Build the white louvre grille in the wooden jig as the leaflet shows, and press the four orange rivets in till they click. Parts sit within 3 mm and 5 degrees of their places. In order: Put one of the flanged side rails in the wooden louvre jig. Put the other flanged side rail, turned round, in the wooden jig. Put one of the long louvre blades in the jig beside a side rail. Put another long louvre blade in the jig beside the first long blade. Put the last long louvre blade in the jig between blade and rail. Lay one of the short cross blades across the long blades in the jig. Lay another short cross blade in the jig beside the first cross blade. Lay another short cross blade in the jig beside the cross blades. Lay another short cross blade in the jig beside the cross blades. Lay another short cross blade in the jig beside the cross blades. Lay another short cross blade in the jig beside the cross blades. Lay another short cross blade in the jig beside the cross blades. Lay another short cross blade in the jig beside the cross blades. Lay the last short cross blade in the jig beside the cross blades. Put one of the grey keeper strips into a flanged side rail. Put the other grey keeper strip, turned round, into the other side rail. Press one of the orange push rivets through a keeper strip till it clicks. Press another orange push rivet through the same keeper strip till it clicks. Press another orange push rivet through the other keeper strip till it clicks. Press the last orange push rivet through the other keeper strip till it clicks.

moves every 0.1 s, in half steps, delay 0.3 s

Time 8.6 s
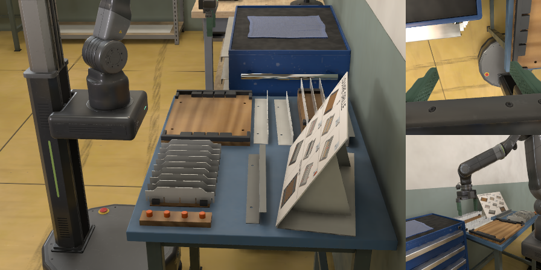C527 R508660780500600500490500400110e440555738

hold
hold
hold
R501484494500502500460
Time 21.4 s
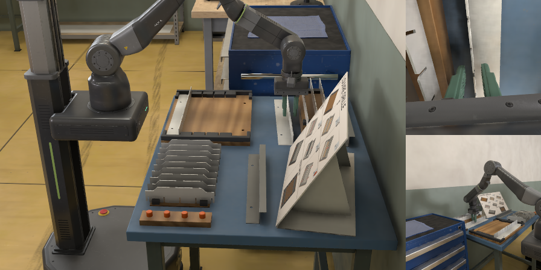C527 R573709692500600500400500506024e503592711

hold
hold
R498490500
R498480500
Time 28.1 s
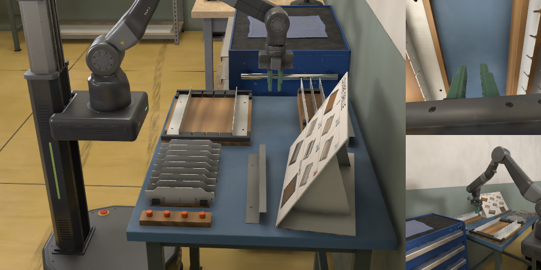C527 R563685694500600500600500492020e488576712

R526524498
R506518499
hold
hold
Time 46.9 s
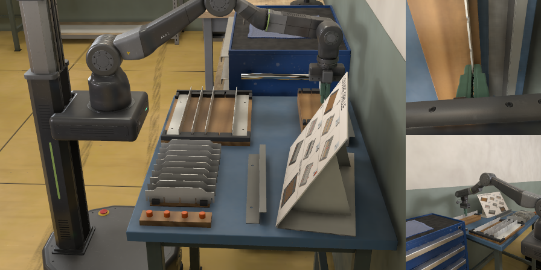C527 R601697691499600500600501492002e515611710

R500470500
R496466501
R482456503
R462450504
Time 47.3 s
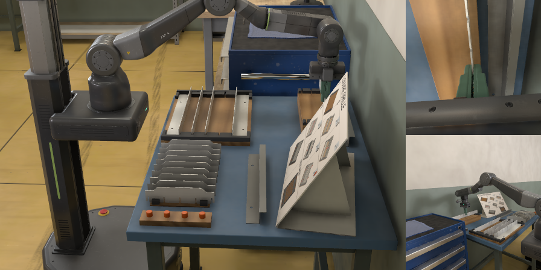C527 R602694691499600500600501492001e515610710

R426458507
R392476510502500500500
R375488513
R368496512
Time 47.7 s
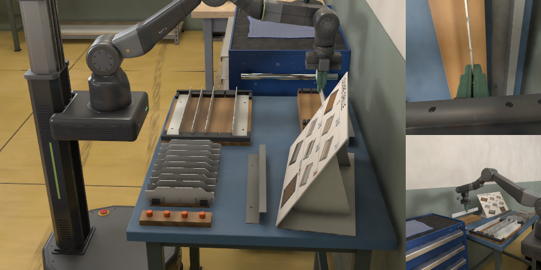C527 R596685691500600500600500492001e511603710

R366502512
R366506512502500500500
R367508514
R366512512
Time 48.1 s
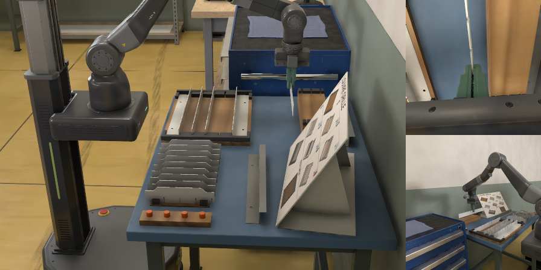C527 R570684694500600501600500491001e493581711

R369516514502500502500
R371520514
R380528512
R398536510
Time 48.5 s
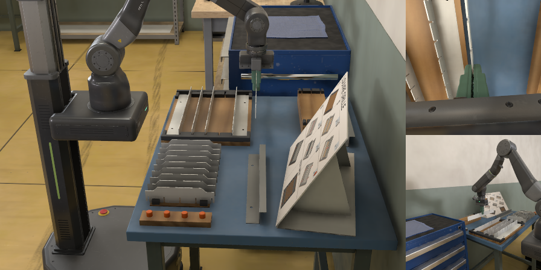C527 R541686696501600502600499492001e476567712

R436540508
R470536505
R490522502
hold
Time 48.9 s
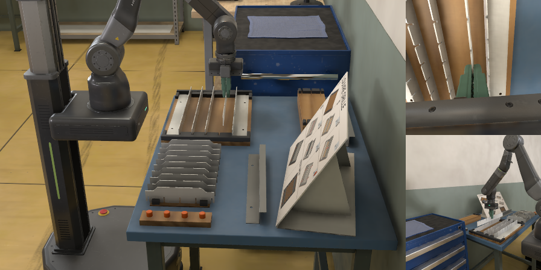C527 R518693698501600503600500491001e465560713

hold
R500498500
hold
hold
R498506500502500500500
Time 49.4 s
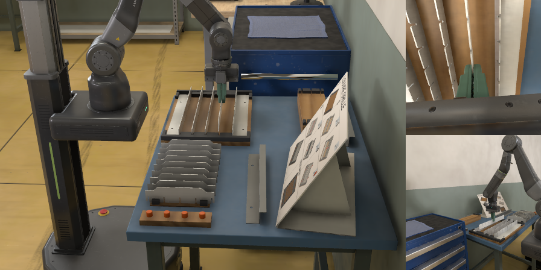C527 R516697699500600503600500491001e467562713

R500514502
R500518502502500500500
R498518500
R497512496
R497504494
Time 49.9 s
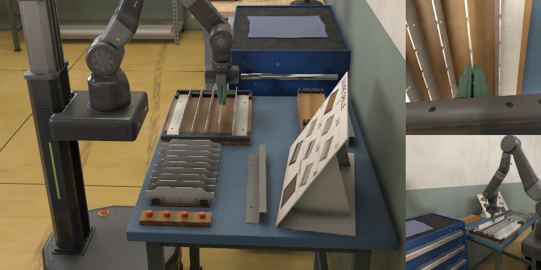C527 R516699699500600504600500491001e468562713

R497506496498500498500
R498514500496500499500
R498518500496500501500
R498516502496500501500
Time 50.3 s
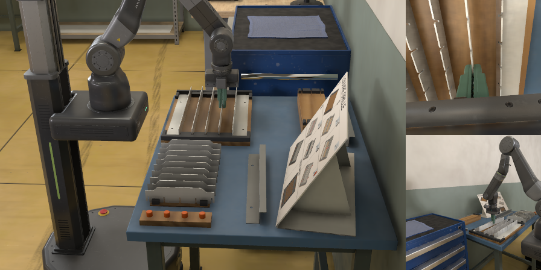C527 R516702698500600504600500491001e471564713

R498510502
hold
hold
hold
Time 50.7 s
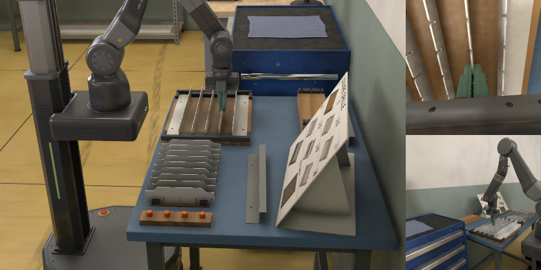C527 R516705698500600501600500491001e474566714

R498500500502500500519
hold
hold
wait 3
R498488500500500500500
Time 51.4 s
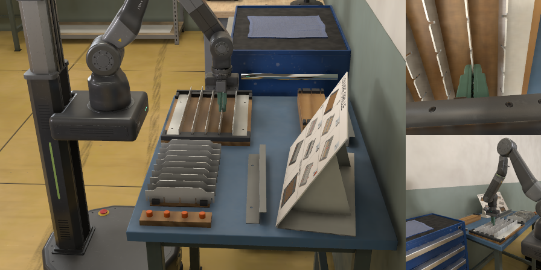C527 R516706698500600500600500492007e474566714

R498470500
R497452494500504500500
R491442483500510500500
R482446462500526500500
